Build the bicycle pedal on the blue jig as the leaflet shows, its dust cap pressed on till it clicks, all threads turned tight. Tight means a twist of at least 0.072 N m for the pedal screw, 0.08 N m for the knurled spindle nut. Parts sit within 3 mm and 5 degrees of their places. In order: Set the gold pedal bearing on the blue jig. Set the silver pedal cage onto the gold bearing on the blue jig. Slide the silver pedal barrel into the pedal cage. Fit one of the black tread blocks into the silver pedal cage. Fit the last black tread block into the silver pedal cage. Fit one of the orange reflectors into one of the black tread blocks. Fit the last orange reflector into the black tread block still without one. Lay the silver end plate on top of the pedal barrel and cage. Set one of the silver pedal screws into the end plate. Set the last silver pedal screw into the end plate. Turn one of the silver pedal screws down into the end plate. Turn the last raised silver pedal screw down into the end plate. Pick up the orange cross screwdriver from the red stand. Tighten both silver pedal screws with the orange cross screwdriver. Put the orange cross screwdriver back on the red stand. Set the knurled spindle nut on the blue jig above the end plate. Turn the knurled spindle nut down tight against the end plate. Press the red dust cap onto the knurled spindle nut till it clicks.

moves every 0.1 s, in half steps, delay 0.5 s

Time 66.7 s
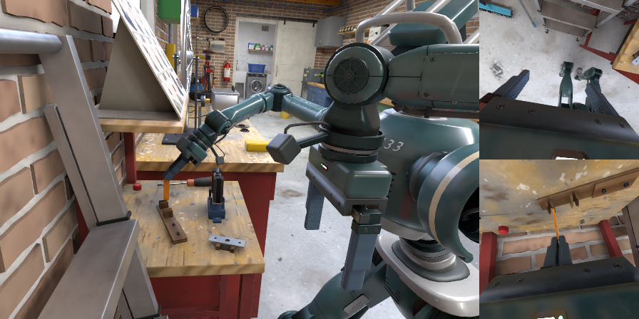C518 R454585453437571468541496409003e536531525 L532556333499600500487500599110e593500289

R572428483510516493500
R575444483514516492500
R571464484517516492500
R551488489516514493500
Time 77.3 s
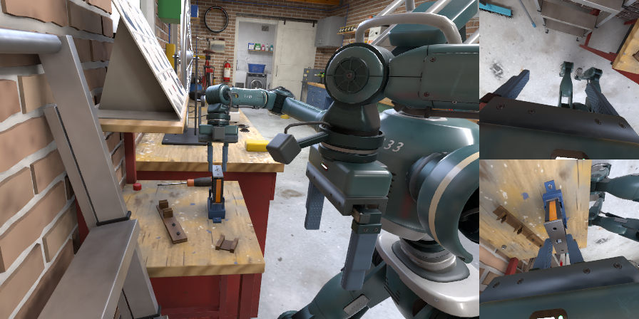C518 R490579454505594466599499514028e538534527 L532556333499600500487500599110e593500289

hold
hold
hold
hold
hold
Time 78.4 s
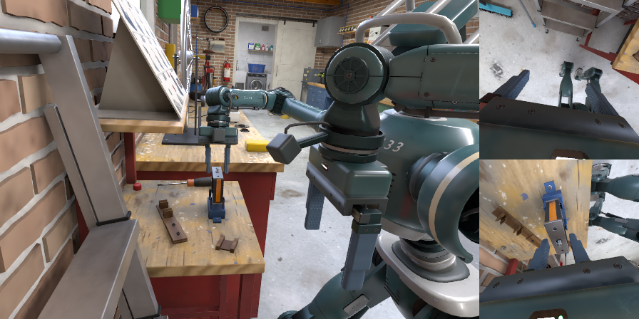C518 R490579454505594466599499514040e538535527 L532556333499600500487500599110e593500289

R463506447534472532500
R456524440533464534485
R451546441526460533500
R450566446519458529500
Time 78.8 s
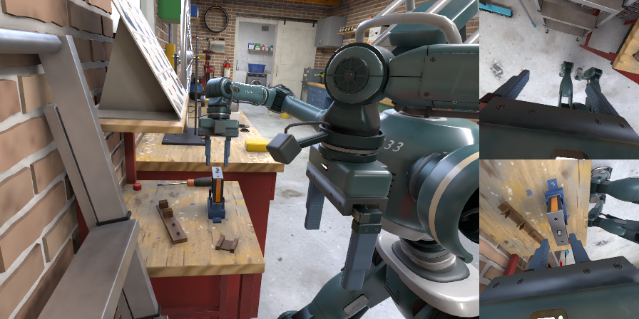C518 R489573453502595470598503517040e537532526 L532556333499600500487500599110e593500289

R447578451512458521500
R447584454508460517500
R448582458505462514500
R457572467504466510500e478530471
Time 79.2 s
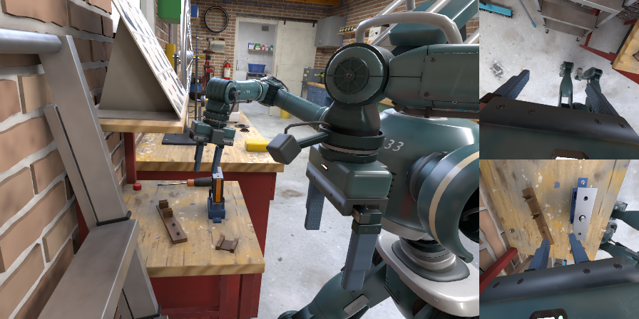C518 R481576442483598492589519542034e527525514 L532556333499600500487500599110e593500289

R469554480501476507500e486520480
R485536493500486503500
R496518499
R500506500500498500500
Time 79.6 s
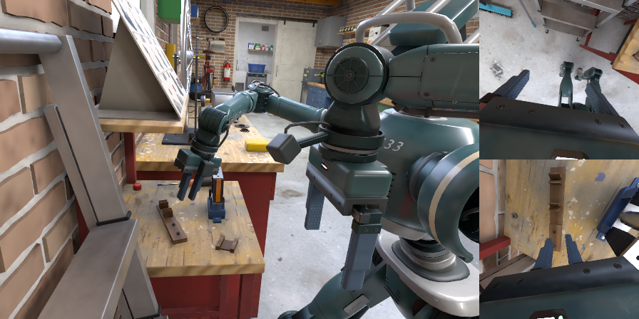C518 R470593431470595494569526568025e517530503 L532556333499600500487500599110e593500289

hold
hold
R499502501503500494500
R499504501504500485500
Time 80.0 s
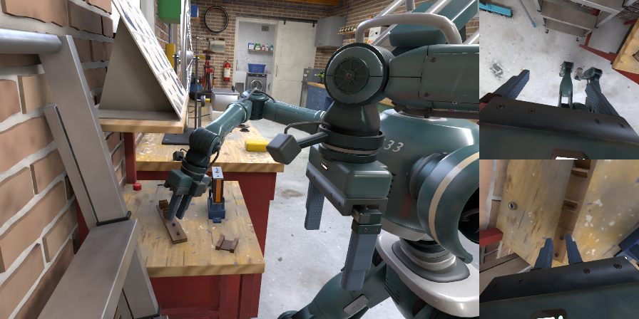C518 R464603427468594490556527578025e514535498 L532556333499600500487500599110e593500289

R500506497507500473500
R501508499512500463500
R501508499513500462500
R501506499510500470500
R501512499506500483500
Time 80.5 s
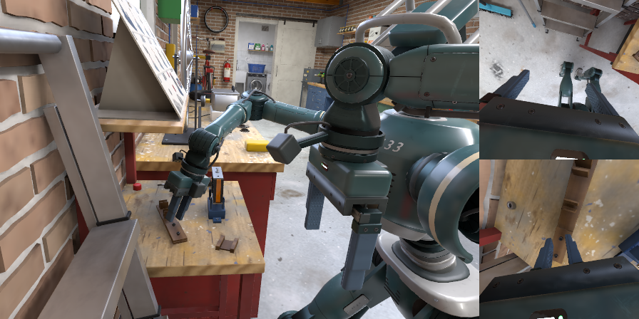C518 R464603427469595491556526579025e514535498 L532556333499600500487500599110e593500289

R501516499502500493475
R500512500
hold
hold
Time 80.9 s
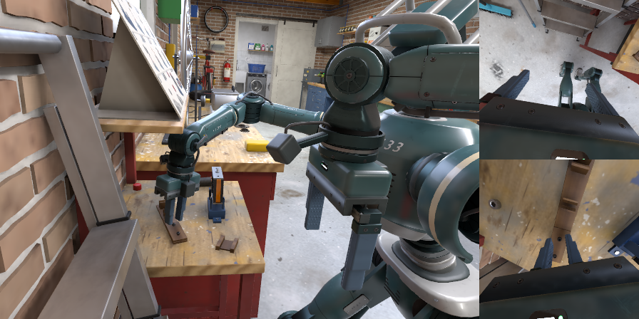C518 R464605427492600498559506580025e510536489 L532556333499600500487500599110e593500289

hold
hold
hold
hold
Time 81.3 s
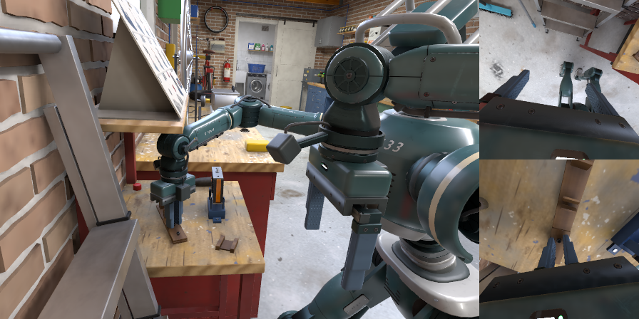C518 R464607427501600501560499580012e508538485 L532556333499600500487500599110e593500289

R500492500
R503486500500498503500
R516486499497488511500
R534488498497476520500
R561482494498464521500
R581474486500456517500
R579460478501450513500
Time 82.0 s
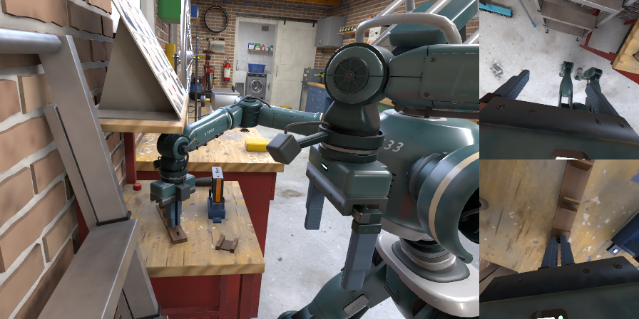C518 R464607427501600501560499580008e508538485 L532556333499600500487500599110e593500289

R570444474504448507500e513460510
R553424477507450502500
R537412484509452497500
R524420505510458493500
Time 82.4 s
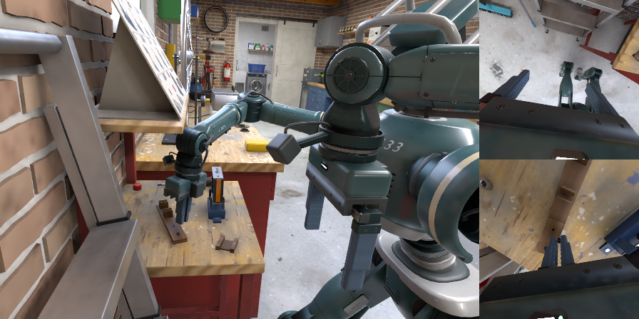C518 R472604426489599498545507589008e511535493 L532556333499600500487500599110e593500289

R514432531510464490500
R509448561509466489500
R507464582507468487500
R504482593507474487500
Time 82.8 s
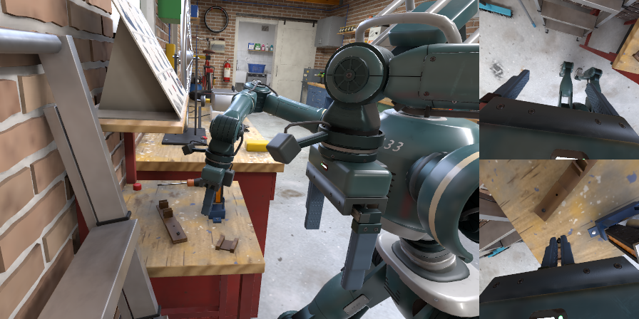C518 R487592422483598495509507599008e514527496 L532556333499600500487500599110e593500289

R502494588504478487500e536508554
R501502564504482490500e525508537
R501504538502488493500
R500506517501494496500
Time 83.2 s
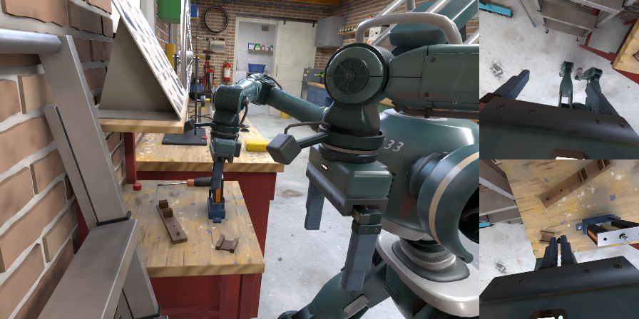C518 R490576427490599497480501598008e518522500 L532556333499600500487500599110e593500289

hold
hold
hold
R500502500
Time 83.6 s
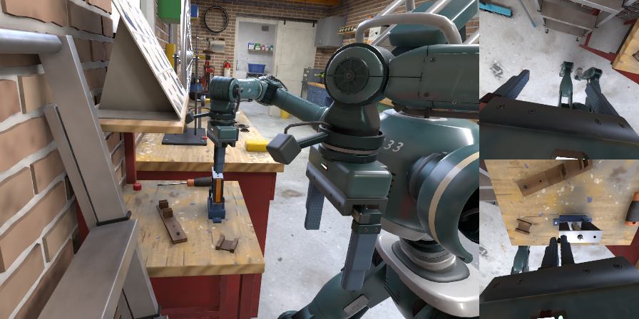C518 R491574445499600499463500593008e525524512 L532556333499600500487499599110e593500289

R500506500497500500500
R500510500
R500512500
R500510500
R500508500
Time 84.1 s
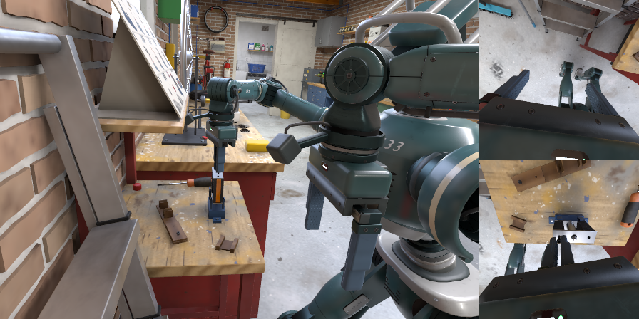C518 R491575447501600500461500592008e526525513 L532556333499600500487500599110e593500289

hold
hold
hold
hold
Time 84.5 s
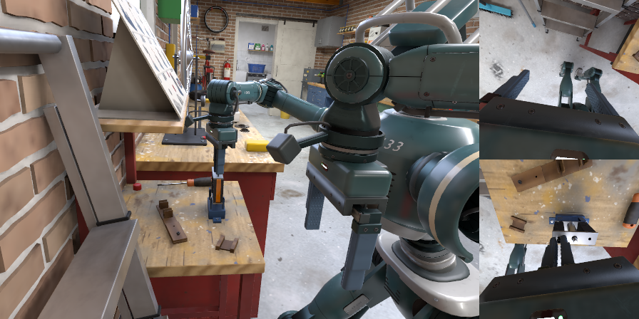C518 R491577447501600499461501592008e526526514 L532556333499600500487500599110e593500289

R500500500499518499500
R500502500499542499500
R500502500500568500500
R501500499500586500500e504486499
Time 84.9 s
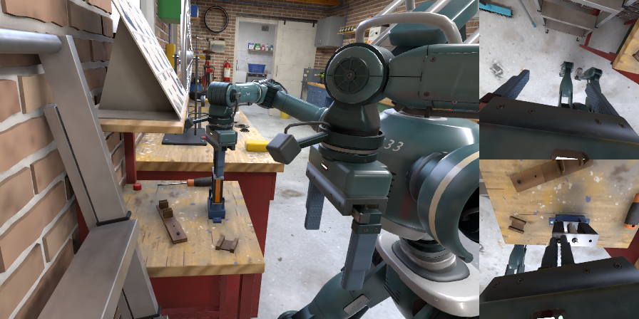C518 R491578447501600499461502592008e526527514 L532556333499600500487500599110e593500289

R500500497500596500500
R499500499500596500500
R499500499500598500500
R499498499499598501500e504486499
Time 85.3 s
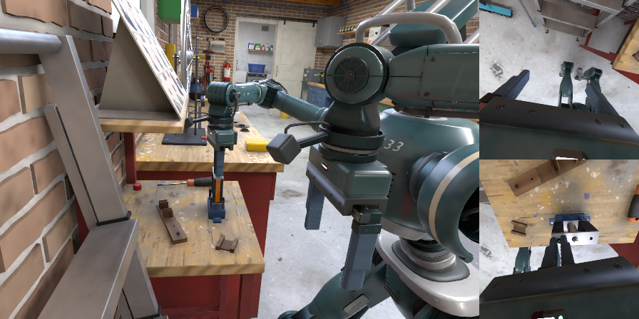C518 R491578447502600498474502597008e526527514 L532556333499600500487500599110e593500289

R499498499499598501500
R499498499500600500500
R499498499500598500500
R499498499499600501500e504484496
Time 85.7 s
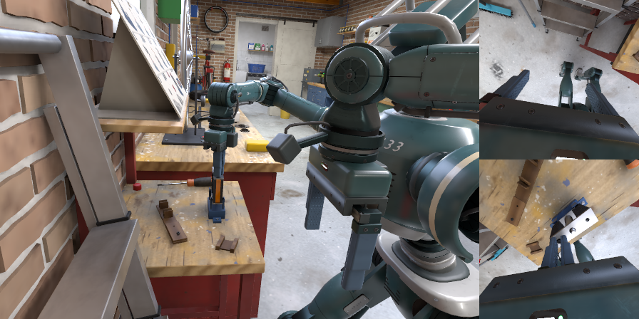C518 R491578447500600499540501592008e526525514 L532556333499600500487500599110e593500289

R500498500499598501500
R500498500500594500500
R499498499500576500500
R499498499500556500500
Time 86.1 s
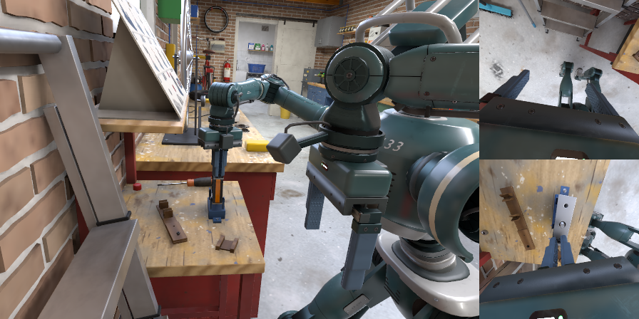C518 R491578447500600499591501542008e527522513 L532556333499600500487500599110e593500289

R500498500499530501500
hold
hold
hold
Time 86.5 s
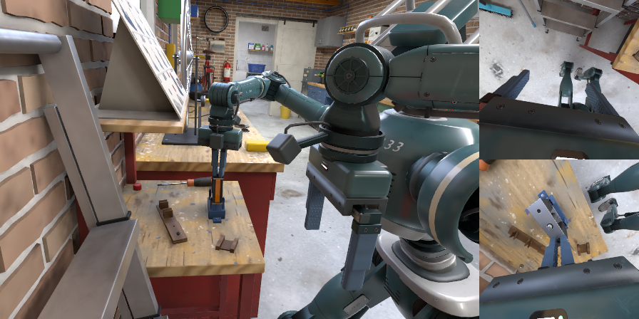C518 R491578447499600500596501471008e527520512 L532556333499600500487500599110e593500289

R499498499501500499513
hold
hold
hold
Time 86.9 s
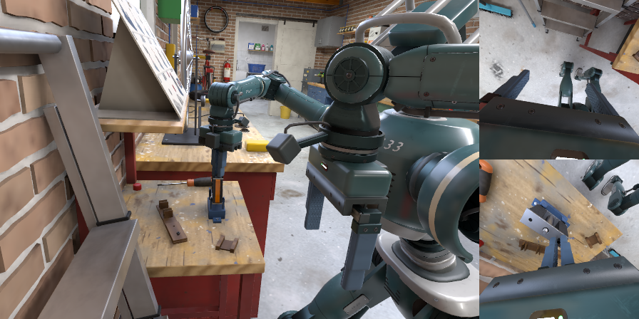C518 R491578447499600500585501447008e528520512 L532556333499600500487500599110e593500289

hold
hold
R500496500498500507500e510492507
R500490500497500514500
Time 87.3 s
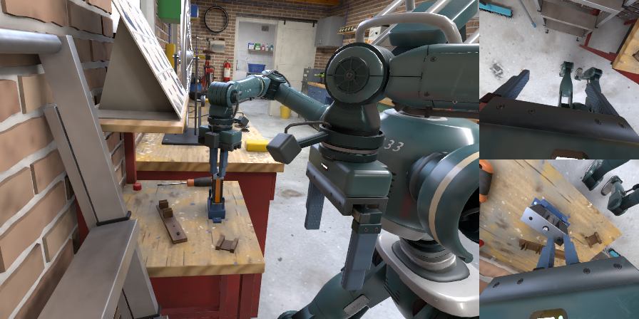C518 R491578447500600501585501447021e527519512 L532556333499600500487500599110e593500289

R500482500497498520500
R499482496497494520504
R490492481497484514500
R482506464500474508500
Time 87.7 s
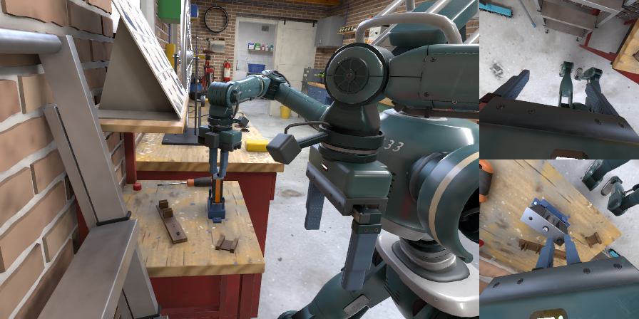C518 R491578447499600501585501448021e527519512 L532556333499600500487500599110e593500289

R468528447503460509500
R458544437503450511500
R456556437504446513500
R454562441505446514500e460520450
